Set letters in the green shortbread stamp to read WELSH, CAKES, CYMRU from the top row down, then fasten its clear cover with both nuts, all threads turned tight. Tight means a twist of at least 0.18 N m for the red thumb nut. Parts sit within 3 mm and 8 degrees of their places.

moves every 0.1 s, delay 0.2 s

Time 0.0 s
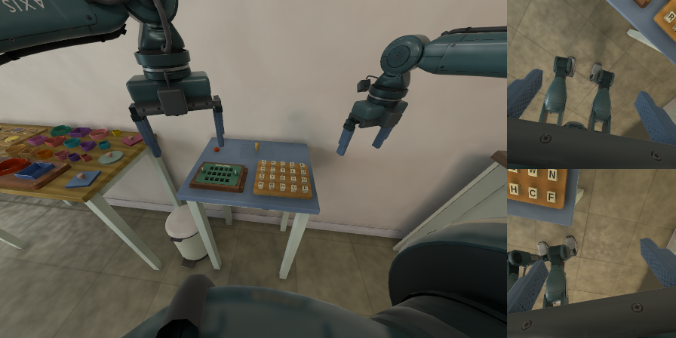C541 R572569347500600501596500529110e614510284 L468552320501600500596500529110e408509277

hold
B503501497
B512503489
B525506477
B537509466
B547511456
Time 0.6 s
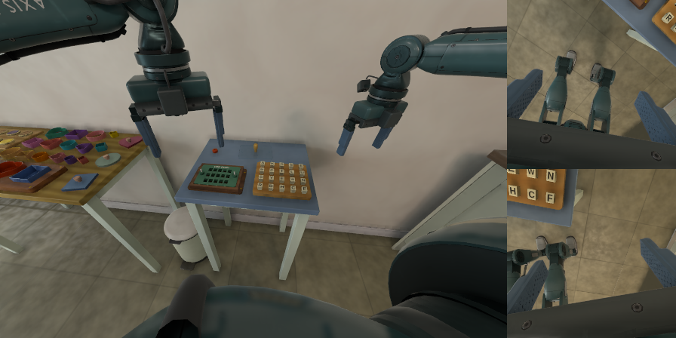C541 R572569347500600501596500529110e614510285 L468551320501600500596500529110e408509276

B556513449
B562514443
B564514441
B564514440
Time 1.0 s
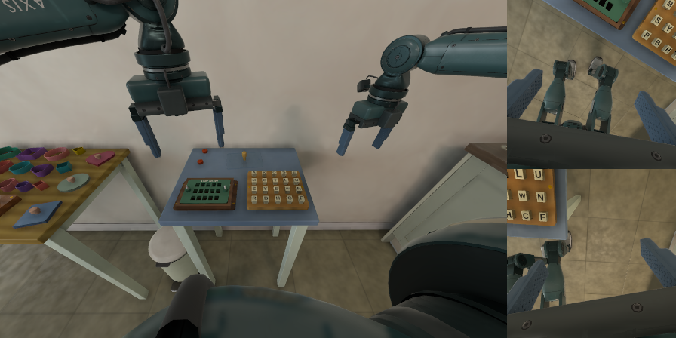C541 R572569347500600501596500529110e614510284 L468552320501600500596500529110e409509273

B562514442
B557513447
B550511454
B540509462
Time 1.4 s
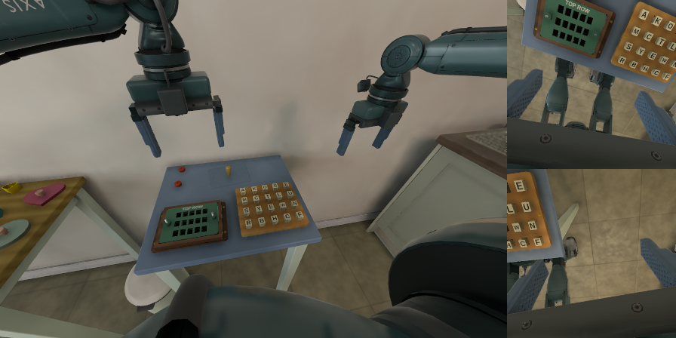C541 R572569347500600501596500529110e614510284 L468552320501600499596500529110e409509272

B529507472
B517504484
hold
hold
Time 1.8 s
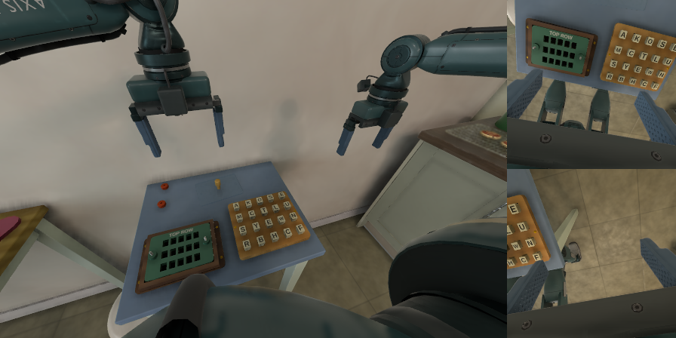C541 R572569347500600500596500529110e614510284 L468552320501600499596500529110e408509275

hold
hold
hold
hold
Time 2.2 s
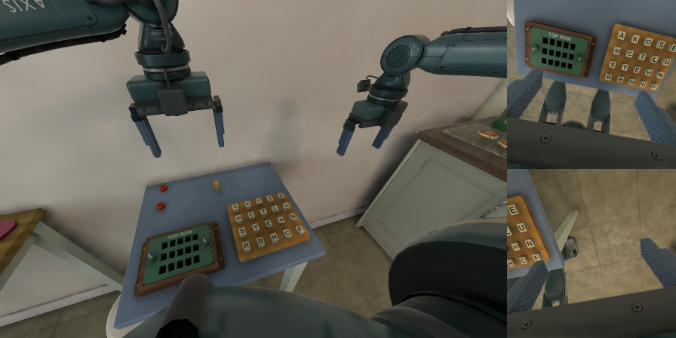C541 R572569347500600501596500529110e614510285 L468552320501600500596500529110e408509277

hold
hold
R501501501501499500500
R502503502502498500500
R504506503504496499500
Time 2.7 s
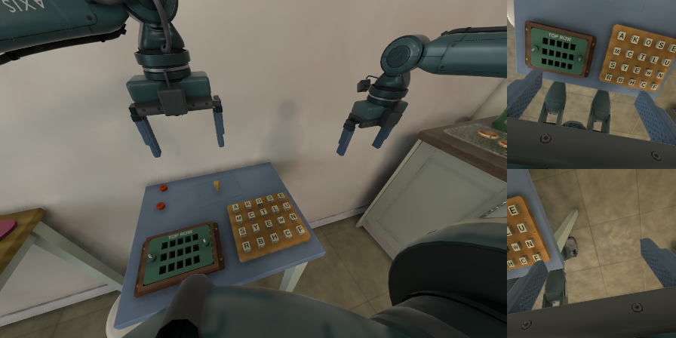C541 R572569347500600501596499529110e614510284 L468552320501600500596500529110e408509277

R506508505505495499500
R507510507507493499500e507508495
R508512509509490499500e508510493
R507513511511488498500e509513493
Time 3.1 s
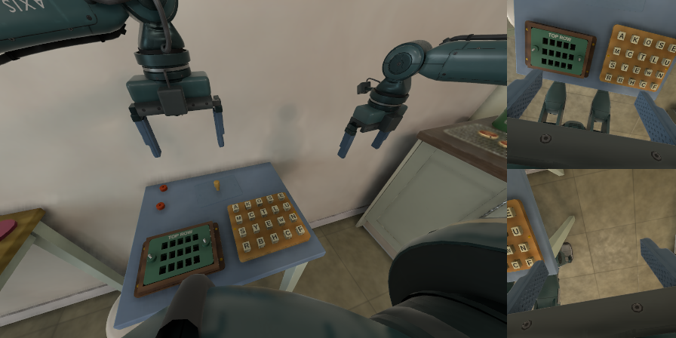C541 R574572349501600507594497535110e615512283 L468552320501600500596500529110e408509277

R504514512512486498500e510517493
R501514514514483498500e511520492
R498513516516481497500e511523493
R493511518519479497500e510524493
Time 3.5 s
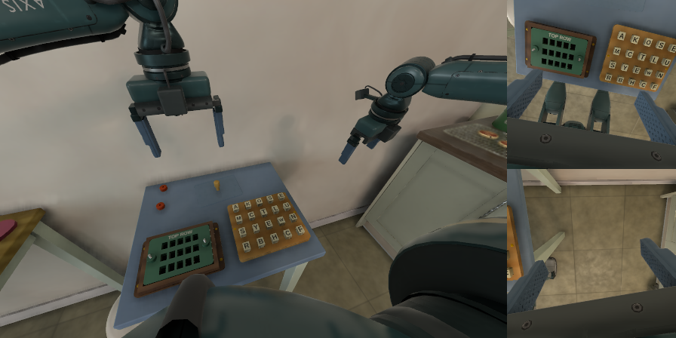C541 R576577353501597523585487550110e619517280 L468552320501600500596500529110e408509277

R486507520521477497500
R479501523524475497500
R472493525527474497500
R466484525530474496500e504527499
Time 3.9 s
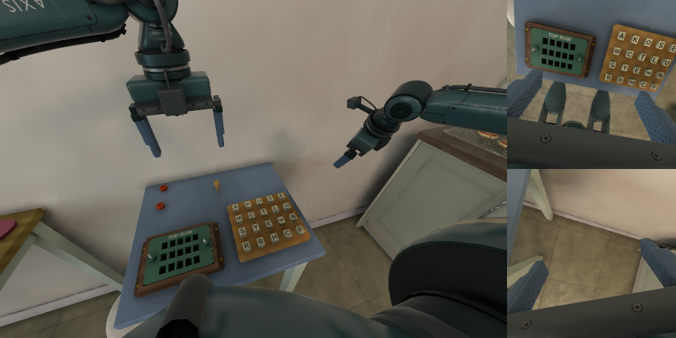C541 R572581361493587549565467568110e624527277 L468552320501600500596500529110e408509277

R462473525533474496500e502524501
R458461524537474497500e501520502
R456451519539474497500e499519502
R455444511541473496500e499517505
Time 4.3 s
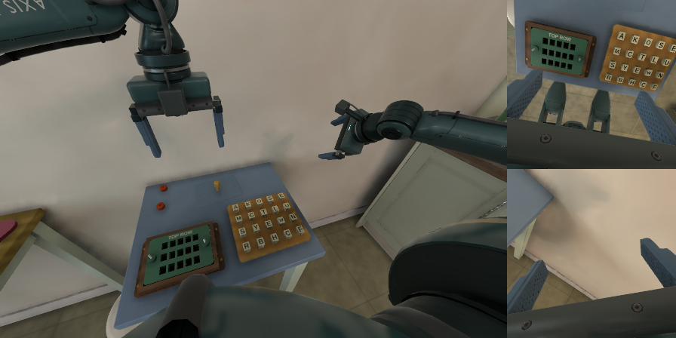C541 R558573372473559576535432565110e626539277 L468552320501600500596500529110e408509277

R454440502542473494500e498514507
R453442490542472493500e497510509
R452449477541471491500e497507509
R452460465540470488500
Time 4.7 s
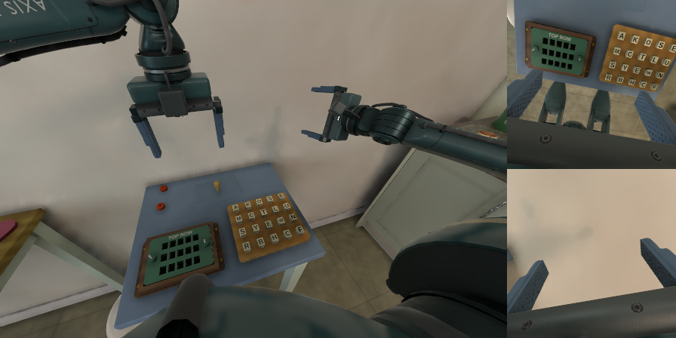C541 R538550375444513582510403523110e625547279 L468552320501600500596500529110e408509277

R452472455539469486500
R455487448538468483500
R461503445537468480500
R469517445535469478500
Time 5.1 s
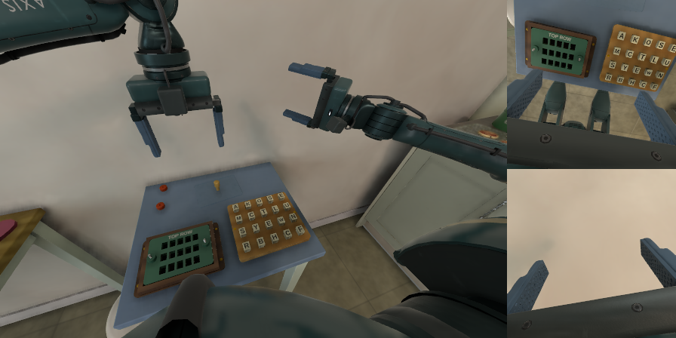C541 R518534359413488548494406466110e623548283 L468552320501600500596500529110e408509277

R477529447533469476500
R486539453530470473500e493498514
R497546462528472471500e493492514
R507550471526474471500e492493513
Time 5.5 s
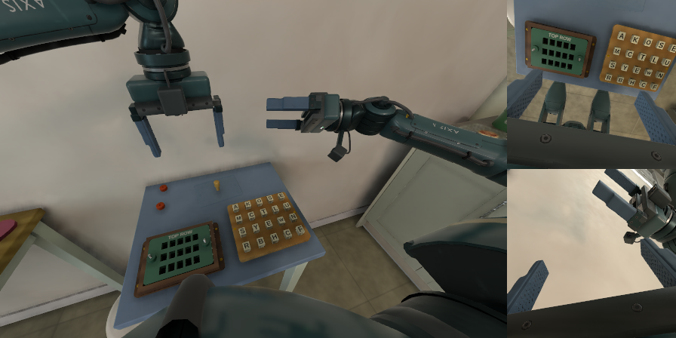C541 R506543336400507503493438422110e620550288 L468552320501600500596500529110e408509277

R516551480524476470500e492493513
R524549489522479469500e494490511
R531543498520482469500e494489510
R536537505518484469500e493491510
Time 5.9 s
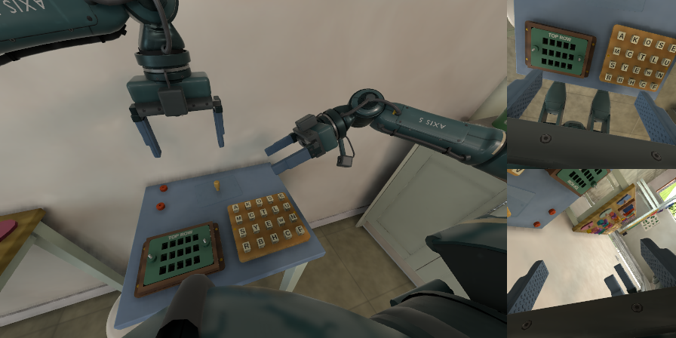C541 R510564325417552480506472404110e617547294 L468552320501600500596500529110e408509277

R539530510516486471500e494490508 Le500500500
R539523513514489472500e494488507
R538515515512491474500e495488506
R536509515511493476500
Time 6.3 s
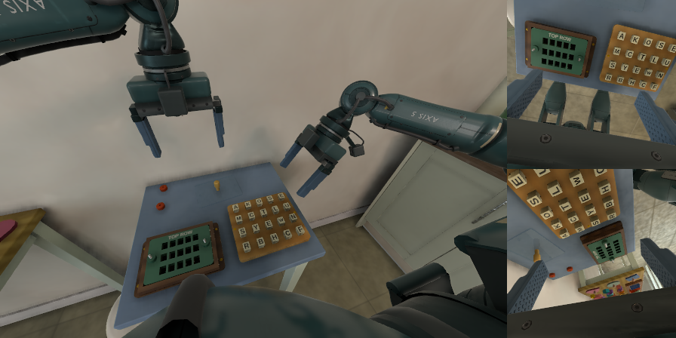C541 R525579328452586483520491402110e614543297 L468552320501600500596500529110e408509277

R533505514509495479500
R529502513507497482500e497492503
R524500511506498485500
R519498509505498488500
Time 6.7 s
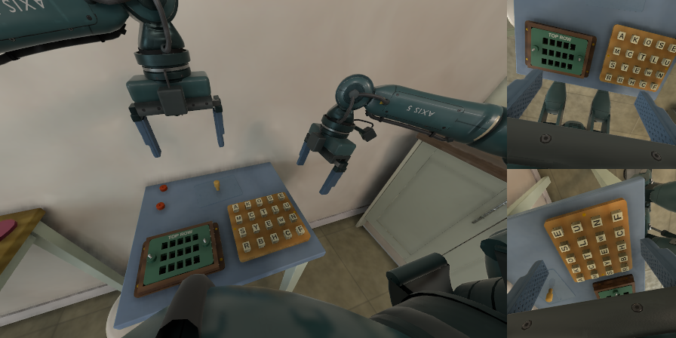C541 R540582334484598493527498404110e613539299 L468552320501600500596500529110e408509277

R514498506503499492500
R508499504502499495500
R503500501
hold
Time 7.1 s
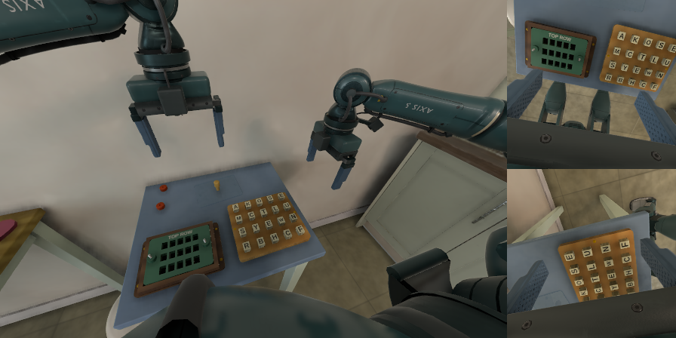C541 R547581337499600499528500404110e612537300 L468552320501600500596500529110e408509277

hold
R491503496500501500460 L489501494500501500460
R480507492500501500460 L477503487500503500460
R468510488500500500460e485497516 L465504480500505500460
